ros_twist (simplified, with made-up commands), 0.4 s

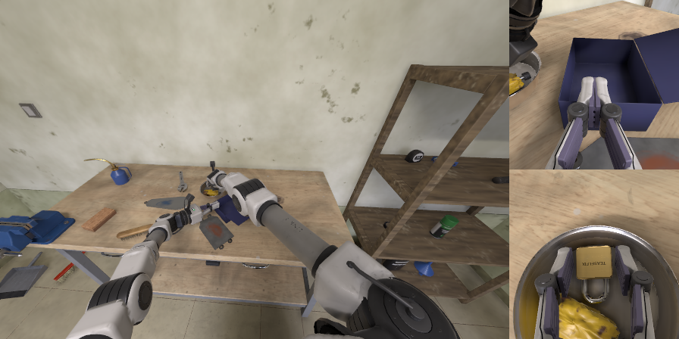R 894 -268 37, 71 -10 -69, -23 -97 -9, 44. L 697 -210 70, 12 -98 -18, -99 -12 1, 0. Camera 130 -50 675, 68 -45 -58, -56 -83 0

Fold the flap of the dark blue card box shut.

right_twist: {linear: {x: -0.072, y: -0.012, z: 0.133}, angular: {x: -0.16, y: 0.09, z: 0.03}}
right_gripper: {position: 0.044}
left_twist: {linear: {x: 0.001, y: -0.001, z: -0.001}, angular: {x: 0.00, y: 0.00, z: 0.00}}
left_gripper: {position: 0.000}
